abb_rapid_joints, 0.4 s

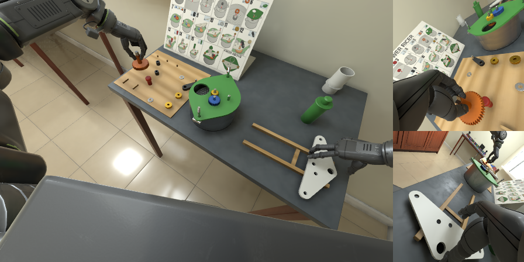R joints 107 105 -118 125 110 -59 -56, 328 -339 50, 0 0 -100, 38 92 0, 81, tips 12 -11 103, 20 90 104, 6 89 105, -8 34 55, -18 33 50. L joints 99 54 -104 68 128 -62 -57, 598 315 123, 1 1 -100, -48 88 0, 9, tips 13 -27 104, 20 -48 105, 5 -50 105, -8 -33 50, -18 -33 45. Torso joints 685. Base. Head 10 60. Camera 118 11 488, 49 9 -87, 17 -98 0
T_ROB_R: MoveAbsJ [106.7,105.2,-117.5,125.4,109.8,-59.1,-55.8], vmax, fine, tool0;
T_ROB_R: g_MoveTo 80.6;
T_ROB_R: Set_thumb [12.5,-10.8,103.1];
T_ROB_R: Set_index [19.9,89.5,104.1];
T_ROB_R: Set_middle [5.6,89.4,105.0];
T_ROB_R: Set_ring [-8.0,34.1,55.2];
T_ROB_R: Set_little [-18.1,33.1,49.9];
T_ROB_L: MoveAbsJ [99.1,54.3,-104.2,68.4,127.6,-62.4,-57.3], vmax, fine, tool0;
T_ROB_L: g_MoveTo 9.4;
T_ROB_L: Set_thumb [13.0,-27.0,104.4];
T_ROB_L: Set_index [19.7,-48.4,105.0];
T_ROB_L: Set_middle [5.2,-49.6,105.5];
T_ROB_L: Set_ring [-8.2,-33.2,49.9];
T_ROB_L: Set_little [-17.8,-33.1,45.2];
Set_torso [684.8];
Set_base [0.0,0.0,0.0];
Set_head [10.1,60.0];

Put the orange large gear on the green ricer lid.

T_ROB_R: MoveAbsJ [105.6,105.1,-116.5,125.4,110.0,-58.8,-55.9], vmax, fine, tool0;
T_ROB_R: Set_thumb [13.2,-11.5,103.0];
T_ROB_R: Set_index [19.9,90.4,104.2];
T_ROB_R: Set_middle [5.9,88.8,104.7];
T_ROB_R: Set_ring [-8.0,34.2,55.3];
T_ROB_R: Set_little [-17.8,33.1,49.3];
T_ROB_L: MoveAbsJ [108.6,53.2,-106.3,88.0,122.9,-58.6,-38.2], vmax, fine, tool0;
T_ROB_L: g_MoveTo 0.0;
T_ROB_L: Set_thumb [13.1,-38.9,100.5];
T_ROB_L: Set_index [19.3,-43.7,103.4];
T_ROB_L: Set_middle [4.5,-43.7,102.4];
T_ROB_L: Set_ring [-8.2,-34.2,47.6];
T_ROB_L: Set_little [-17.8,-34.1,43.5];
Set_base [0.1,0.0,0.0];
